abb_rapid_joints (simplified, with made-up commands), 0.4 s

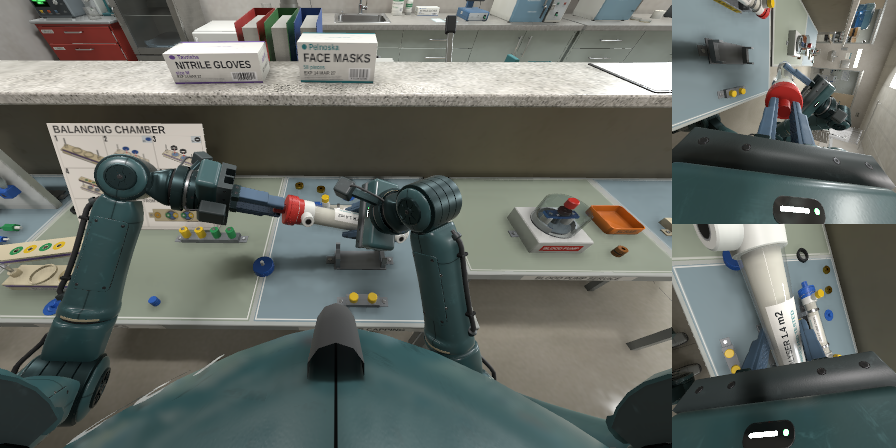R joints 16 -5 -22 126 12 -102 119, 443 -29 205, 52 41 -74, 84 -12 53, 39. L joints 21 29 -6 116 91 -84 -144, 421 107 271, 13 -90 -40, -16 -42 89, 17. Torso joints 426. Base. Head 0 48. Camera 108 0 572, 67 0 -74, 0 -100 0
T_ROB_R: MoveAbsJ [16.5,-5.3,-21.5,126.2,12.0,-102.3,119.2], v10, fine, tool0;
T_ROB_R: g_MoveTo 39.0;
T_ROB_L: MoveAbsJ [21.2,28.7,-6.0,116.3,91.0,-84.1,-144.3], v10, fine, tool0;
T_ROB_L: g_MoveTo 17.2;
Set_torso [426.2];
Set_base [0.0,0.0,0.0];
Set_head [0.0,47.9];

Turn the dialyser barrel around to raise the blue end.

T_ROB_R: MoveAbsJ [16.5,-5.4,-21.4,126.3,12.0,-102.5,119.5], v10, fine, tool0;
T_ROB_R: g_MoveTo 29.1;
T_ROB_L: MoveAbsJ [21.2,28.7,-6.1,116.3,91.2,-84.3,-152.5], v10, fine, tool0;
T_ROB_L: g_MoveTo 13.6;
Set_base [0.0,0.1,0.0];
Set_head [-0.1,47.9];
